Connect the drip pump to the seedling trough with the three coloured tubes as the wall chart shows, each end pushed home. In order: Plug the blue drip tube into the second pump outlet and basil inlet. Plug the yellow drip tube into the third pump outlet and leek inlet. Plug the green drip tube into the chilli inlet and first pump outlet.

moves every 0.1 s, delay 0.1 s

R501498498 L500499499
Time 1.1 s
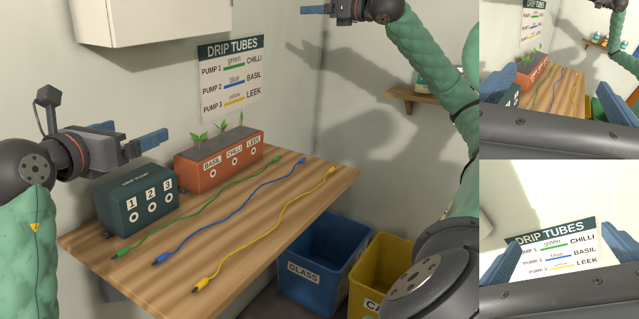C525 R553516544419507558558506581110e690594536 L456555402546507588589495454110e451653284

B495500500
B484499500
R502498497 B469499500
L505496495 B455498500
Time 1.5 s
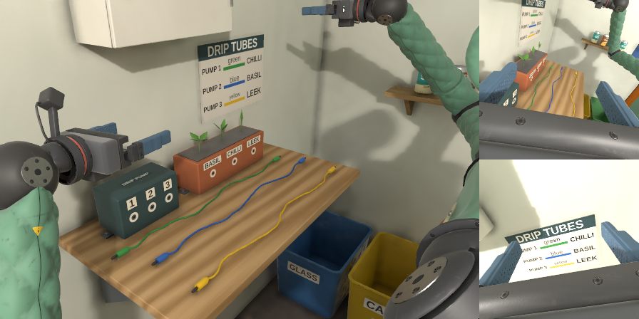C525 R555517542419508558558506581110e692594535 L459556400547507588589495454110e453653282

B446498500
R503497498 B442498501
B444498501
B451498500
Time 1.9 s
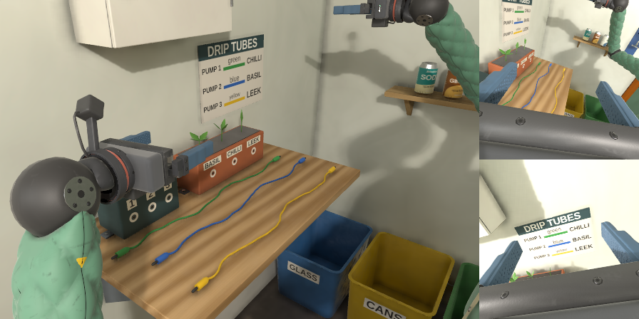C525 R575515527419507558558506581110e709593522 L478555384546507588589496454110e470653269

B463498500
L497501502 B477499500
hold
hold
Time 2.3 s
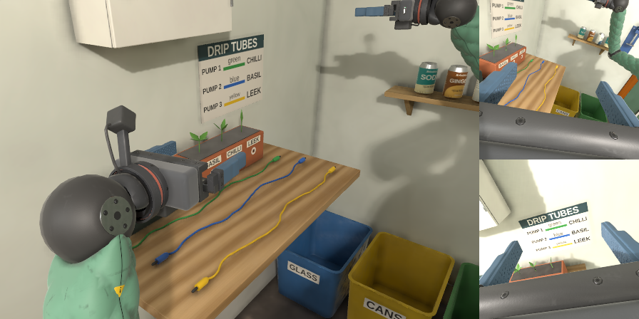C525 R585516519419507558558506581110e720594512 L488555377546507588589495454110e483654259

hold
hold
hold
R500501498500501500500 L501499499500498501500
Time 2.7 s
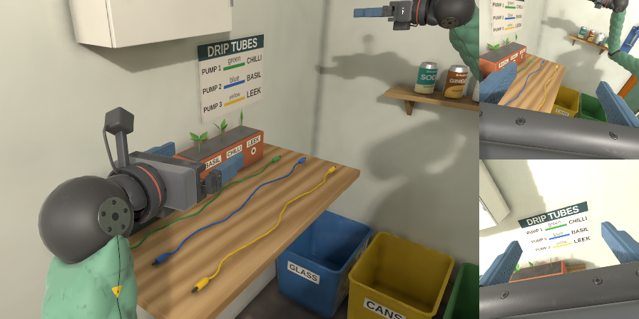C525 R584516519419507558558506581110e721594512 L488555377546507588589495454110e483653259

R495507500499503498500 L497503504498494501500
R490515502498505497500 L493506508497489501500
R489519502497507497500 L492508510496486502500
R488522501497509496500 L492509510495483502500
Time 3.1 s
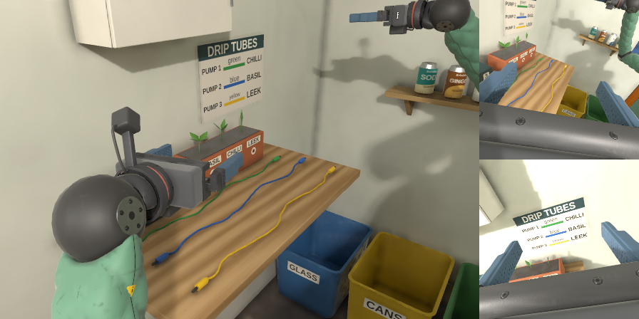C525 R581521520422511562562506578110e718595513 L486557380536510593593495464110e483651255

R488523501497510496500 L491509511494481502500
R488524502497510495500 L491509511494481502500
R487525502496509496500 L491509511494481501500e494481489
R488524502496509496500 L491509510494482501500
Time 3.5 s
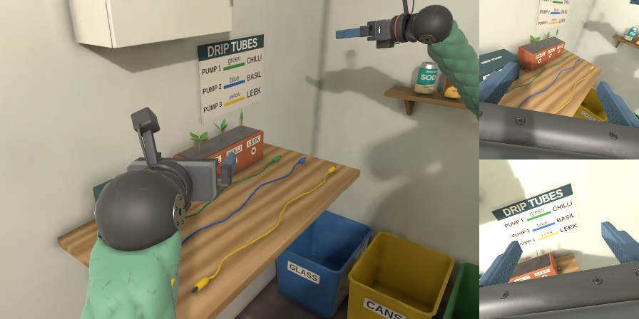C525 R576531521432518571573505568110e708598516 L482562385511520597599496490110e481642246

R488524502496509496500 L491509509494482501500
R489524502495510496500 L491509509494481500500
R490524502495510496500 L492509509494481499500
R490524502496510496500 L492510509494481499500
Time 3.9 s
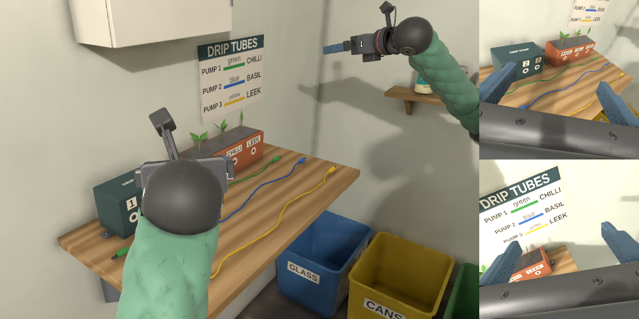C525 R571542522444527578582505557110e697601518 L478566390485528595598496517110e478636244

R490524502496509497500 L492510508494482499500
R490524501495509497500 L493509507494482498500
R490524500495509497500e470513501 L493509507494481498500
R491524501495509497500 L493509507494481498500
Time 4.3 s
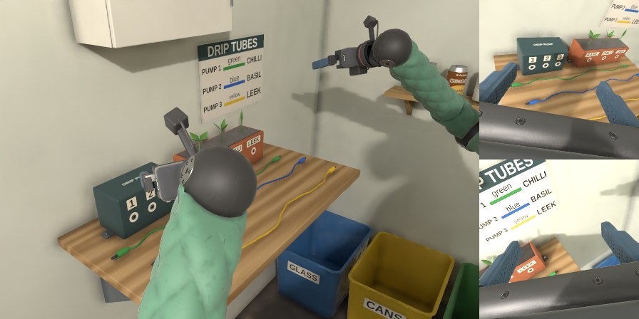C525 R566553524456535583589504545110e687604519 L474571393461537585590496543110e473633253

R491524501495509498500 L493510506495482497500
R492523501495510498500 L495509506495482497500
R492522500495510498500 L495509506495482497500
R492522500494509498500 L495509505495481496500e490493536
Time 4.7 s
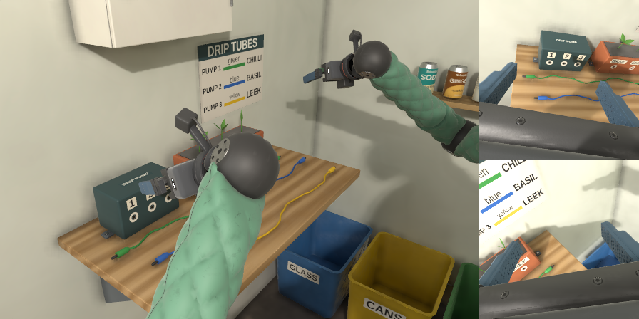C525 R562564524469542585595504532110e677608519 L471575396442544569576497565110e469631267

R492523500494509498460e483500500 L495510505495481495460e487480525
R492522499495509498460e497475505 L495509505496482496460e487469518
R494521499495509498460e506454508 L495508504496482496460e487465515
R495521500494509499460e506449507 L496509503496482495460e488466517
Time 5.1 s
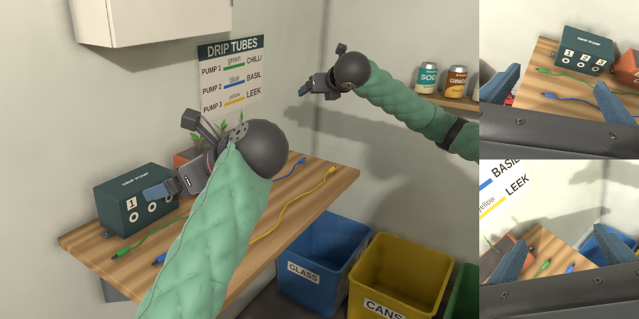C525 R558575525483550585598503518070e673600521 L468581399428553545552498585080e462619280

R494521500494509499464e501454505 L496509503497482494460e490467518
R494518500495508499500e496465502 L497508503498484495464e492472516
R496515499495507499500e494474501 L498507503498487495500e493472512
R497513499495506500500e493481501 L499506502498488496500e492461505
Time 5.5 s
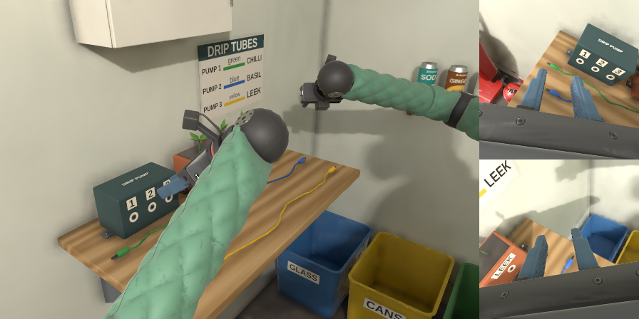C525 R556583525493555583600502506034e673586522 L467584401424559528533498594034e459609284

R497512499495506500500e491482501 L498505502499488496500e493447502
R497512499496506500500e491483500 L499505501499487496500e494441500
R496514498496506500500e489486500 L499506501499487495500e496443505
R496516498495507500500e486488500 L498507502499486494500e500447509
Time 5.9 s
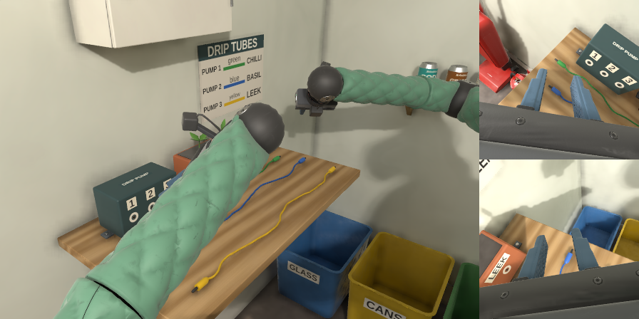C525 R554589525501560580600502497034e671577522 L466587402423563512515499599034e456588286

R495517499494508500500e485487499 L498508503500484493500e501449513
R495517499494509500500e484488499 L498509503500482493500e503451518
R496517498494509501500e484491499 L500509502500482493500e504459519
R496518497494509501500e484495499 L500508502501481494500e504467520
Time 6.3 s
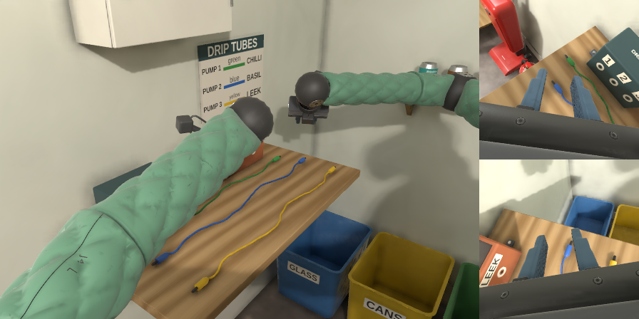C525 R552598525511567573599502483034e666570522 L464592404430571491487499599034e457561291

R497517498495509501500e484497499 L500508503501482494500e504474520
R497516498495510501500e484499499 L500508504502482494500e505476521
R497515498494509501500e485502499 L501509503502482494500e505477519
R497515497494509502500e486503499 L501508502502482494500e506476518
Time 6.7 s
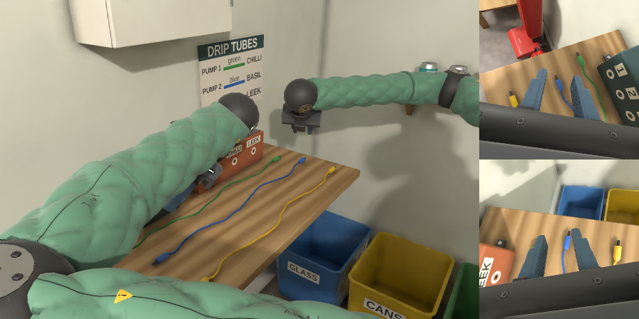C525 R550605525519572567596501471034e662569522 L464596405439576477464499593034e459552297

R498515497494509502500e487498499 L501508503503482494500e507476518
R498514497495509502500e487494498 L501509503503482494500e508476518
R498512497495509502500e488491498 L501508503504482494500e508478517
R499512497495509502500e488490498 L501508503504482495500e509478516
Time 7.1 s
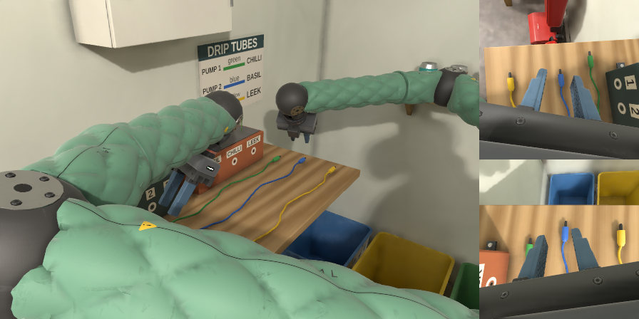C525 R549612524525578557591501459034e659567521 L464600407453581465441500580034e462541302

R499511497495509502500e489490498 L501509503504482495500e509479517
R499511497495510503500e490490498 L499517507504485496500e507487521
R499510498495509503500e490490498 L497525511503489497500e502502523
R500508498495508503500e492493498 L496532511502494499500
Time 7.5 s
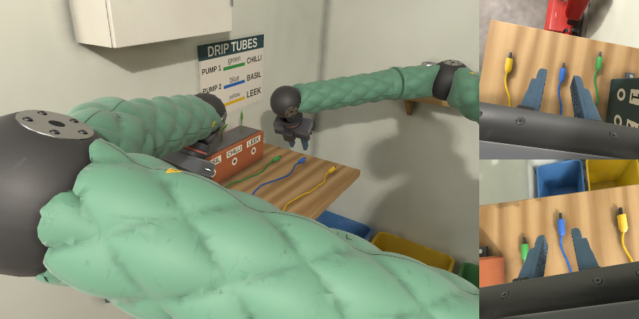C525 R549617524530583548584501446034e657562520 L464607410467586460424500564034e466531307

R500506497496507502500e491495498 L496533509
R500503497497505501500e493497499 L498525505
R500500497499502501500e493497499 L499515501
R501499498500501501500e494497499 L500505498
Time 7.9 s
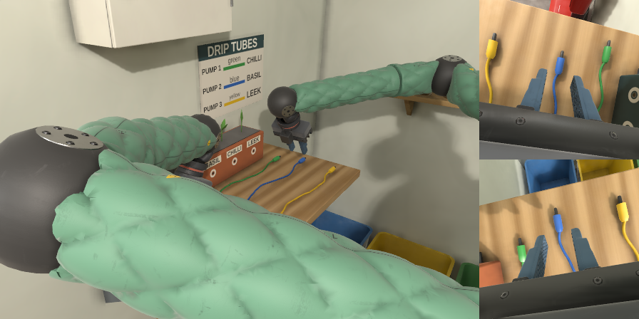C525 R548620523532586541580500439034e656558520 L462619413469586460421500561034e465536314

L501502498
hold
hold
hold
